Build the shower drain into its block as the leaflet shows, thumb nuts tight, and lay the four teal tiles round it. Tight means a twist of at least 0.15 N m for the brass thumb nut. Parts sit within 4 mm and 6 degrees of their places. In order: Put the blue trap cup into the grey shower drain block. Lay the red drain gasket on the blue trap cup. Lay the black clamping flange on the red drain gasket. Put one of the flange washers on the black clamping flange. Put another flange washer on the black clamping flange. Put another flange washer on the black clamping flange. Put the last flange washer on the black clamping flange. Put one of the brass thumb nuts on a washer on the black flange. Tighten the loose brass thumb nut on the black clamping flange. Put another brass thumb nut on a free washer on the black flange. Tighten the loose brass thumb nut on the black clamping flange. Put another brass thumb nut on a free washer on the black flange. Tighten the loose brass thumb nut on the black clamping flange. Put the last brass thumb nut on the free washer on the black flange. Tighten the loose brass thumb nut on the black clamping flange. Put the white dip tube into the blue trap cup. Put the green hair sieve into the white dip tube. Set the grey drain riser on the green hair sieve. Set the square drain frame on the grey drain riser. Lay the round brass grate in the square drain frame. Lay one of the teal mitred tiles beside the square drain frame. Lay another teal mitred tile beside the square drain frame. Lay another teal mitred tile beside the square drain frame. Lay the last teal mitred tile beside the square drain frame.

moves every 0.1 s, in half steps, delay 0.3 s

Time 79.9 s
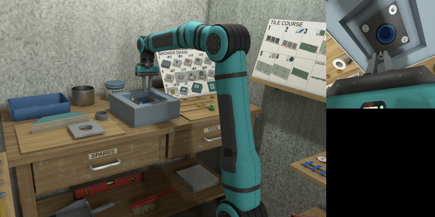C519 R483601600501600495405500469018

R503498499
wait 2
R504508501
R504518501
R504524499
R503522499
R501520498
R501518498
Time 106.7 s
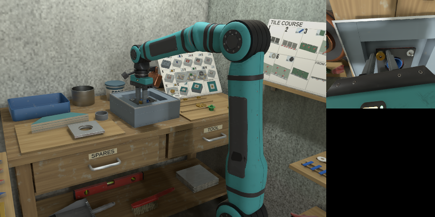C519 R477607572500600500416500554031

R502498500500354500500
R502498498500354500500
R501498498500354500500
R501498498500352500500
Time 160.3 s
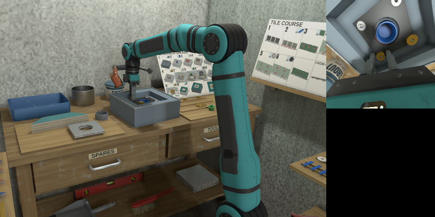C519 R465608590500600501548500412030

R502498499499354498500
R502498499499360498500
R502498499500396500500
hold
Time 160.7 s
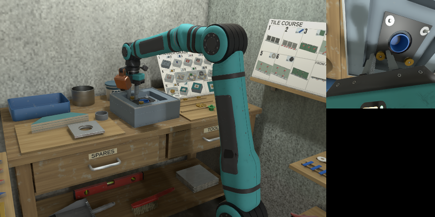C519 R465608590500600500596500471030

hold
R500496498500492500482
hold
hold
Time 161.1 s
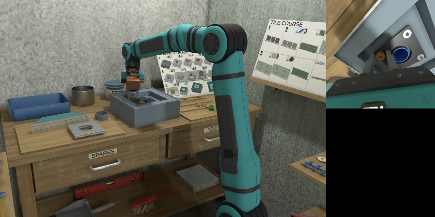C519 R465608590500600500599500516030

hold
R502496498500508500500
R502496498500544500500
R502498498500586500500
R502498498500620500500
R502498498500638500500
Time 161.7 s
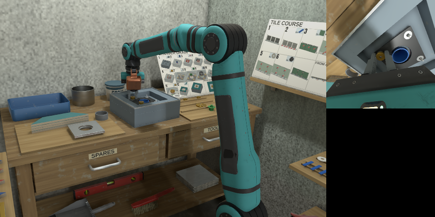C519 R465608590500600500599500516023

R502498498500644500500
R501498497500646500500
R502498499500646500500
R501498499500646500500
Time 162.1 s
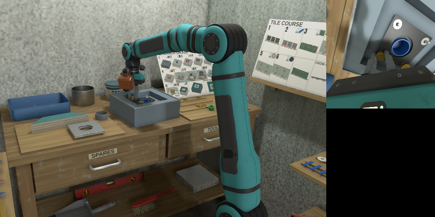C519 R465608590500600500590500456023

R500498500500646500500
R500498500500646500500
R500498500500646500500
R500498500500646500500
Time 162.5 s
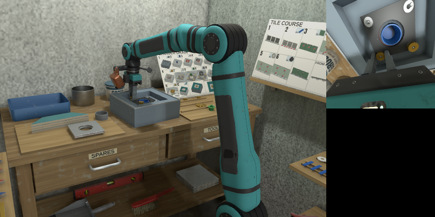C519 R465608590500600500532500405023

R500498500500648500500
R500498500501648502500
R500498500501648502500
R500498500501646501500
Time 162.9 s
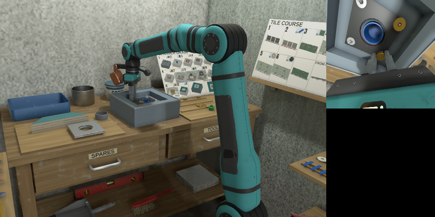C519 R465608589500600500465500406023

R500498500502646501500
R500498500502646501500
R500498500502646500500
R502498500500646500500
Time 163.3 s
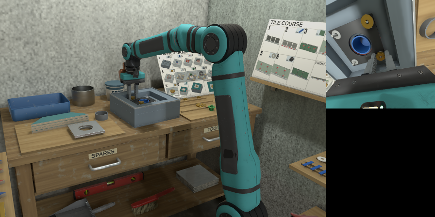C519 R465608589500600500409500459023

R502498500500646500500
R502498499500646500500
R503498501500648500500
R501498501500648500500
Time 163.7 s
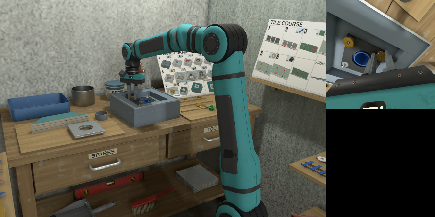C519 R465608589500600500410500544023

R502498501500648500500
R502498501500646500500
R502498500500646500500
R502498500500638500500
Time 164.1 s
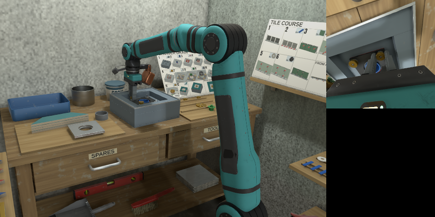C519 R465608589500600500468500595023

R502498500500602500500
R502498499500560500500
R502496499500526500500
hold
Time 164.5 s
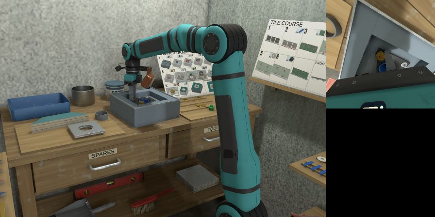C519 R465608590500600500542500591023

hold
hold
R502496499500500500514
R502496499500500500507
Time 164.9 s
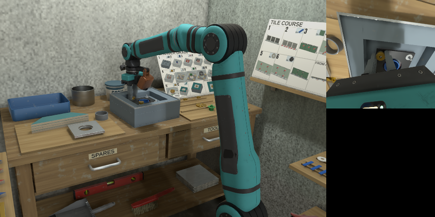C519 R465608590500600500558500582023

hold
R502498499
R502498499500492500500
R502498499500456500500
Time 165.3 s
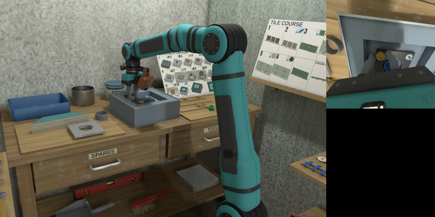C519 R465608590500600500558500582037

R502498499500414500500
R502498499500380500500
R502498499500362500500
R502498499500356500500
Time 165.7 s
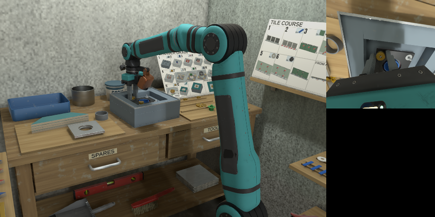C519 R465608590500600500549500587030

R502498498500354500500
R502498498500354500500
R501498498502354501500
R501498498502354501500
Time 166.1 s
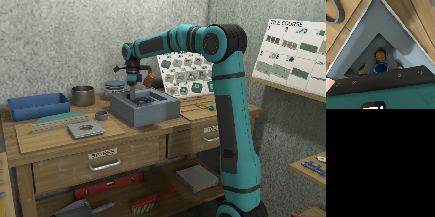C519 R465608590500600500480500598030

R501496498502354501500
R502496499500354500500
R502496499500354500500
R502498499500354500500
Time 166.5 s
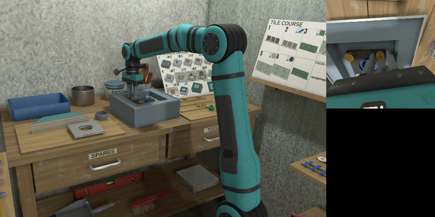C519 R465608590500600500416500555030

R502498498500354500500
R502498498500354500500
R501498498500354500500
R501498498500352500500
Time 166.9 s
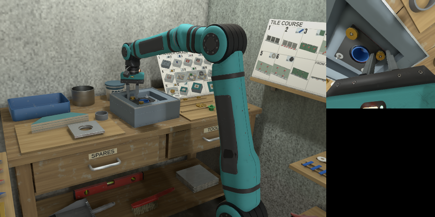C519 R465608590500600500401500490030

R501498498500352500500
R502496499500354500500
R502496499500354500500
R502496499500354500500
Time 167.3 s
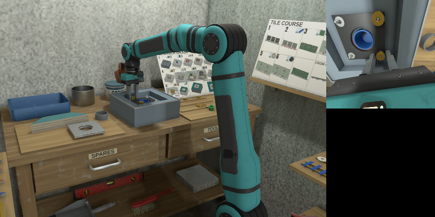C519 R465608589501600500445500416030

R502498500498354500500
R502498500498354500500
R502498501500360500500
R501498498500396500500
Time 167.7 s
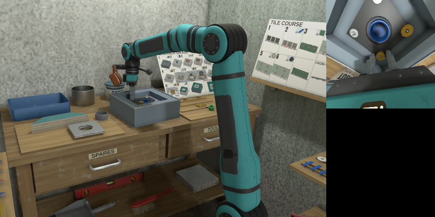C519 R465608589500600501520501402030

hold
hold
R502498499500492500482
hold
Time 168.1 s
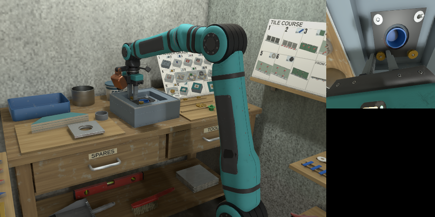C519 R465608590500600500578500437030

hold
hold
R502496499500508500500
R502496499500544500500
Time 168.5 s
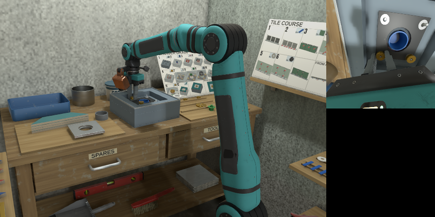C519 R465608589500600500582500442023

R502496499500586500500
R502496499500622500500
R501496499500638500500
R500496500500644500500
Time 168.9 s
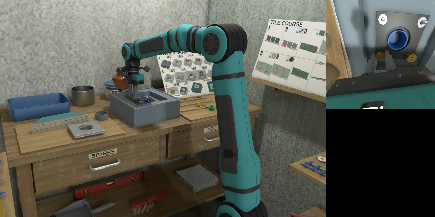C519 R465608589500600500575500434023

R502496501500646500500
R502496500500648502500
R502496500500648502500
R502496500500648502500
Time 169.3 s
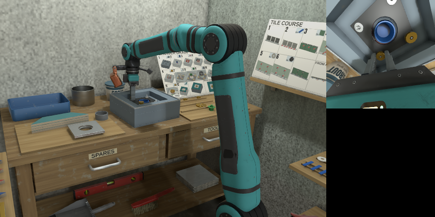C519 R465608590500600500503500400023

R502496499500646500500
R502496499500646500500
R501496499500646500500
R501496498500648500500
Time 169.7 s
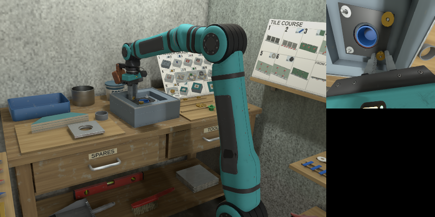C519 R465608590500600500439500421023

R501496498500648500500
R500496498500648500500
R502496500500648500500
R502496500500648500500
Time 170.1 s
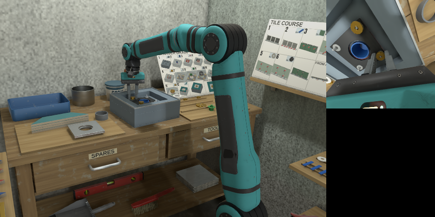C519 R465608590500600500400500498023

R502496499500648500500
R502496499500648500500
R501496499500640500500
R501498498500604500500
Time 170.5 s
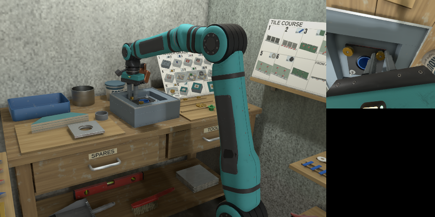C519 R465608590500600500421500562023

R500498500500560500500
hold
hold
hold
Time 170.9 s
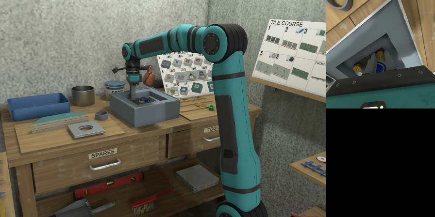C519 R465608590500600500481500598022

hold
R500498500500504500515
hold
hold
hold
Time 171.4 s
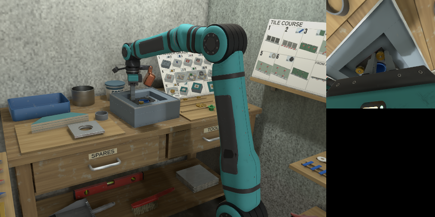C519 R465608590500600500484500599022

R502494498
R502476498
R506458501500496500500
R528450516500476500500
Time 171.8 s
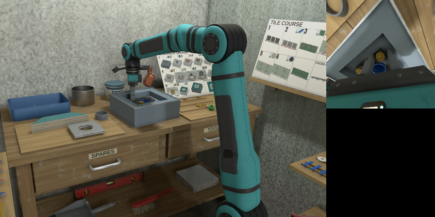C519 R465608590500600500485500599037

R553454534500450500500
R580466555500426500500
R597480565500408500500
R608488573500400500500
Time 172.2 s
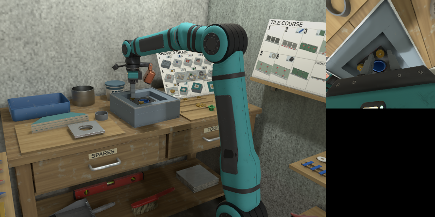C519 R466604590500600500483500598037

R612494575500396500500
R614496577502394501500
R615496576503394500500
R614496577502392499500
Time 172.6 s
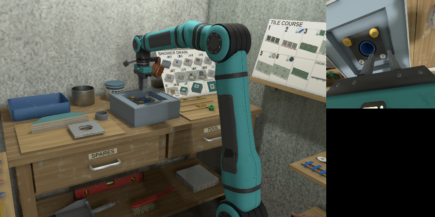C519 R481600601500600500437500578037

R613496577502392499500
R612498577502392499500
R612498577502394500500
R613498577502394500500
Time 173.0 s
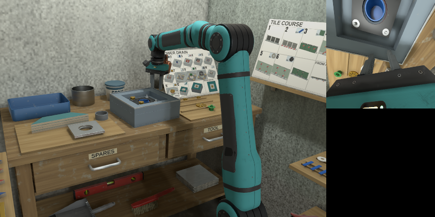C519 R499599613500600500405500531037

R613498576500394498500
R614498576500394498500
R614498576501392498500
R613502574500392500500
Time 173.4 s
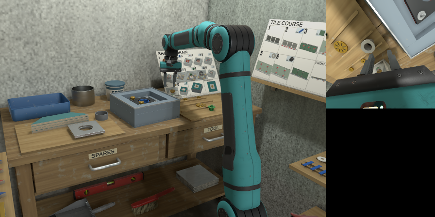C519 R516599625499600500403499475037

R611506575500392500500
R611518574500394500500
R610530574502396499500
R599550567502406499500
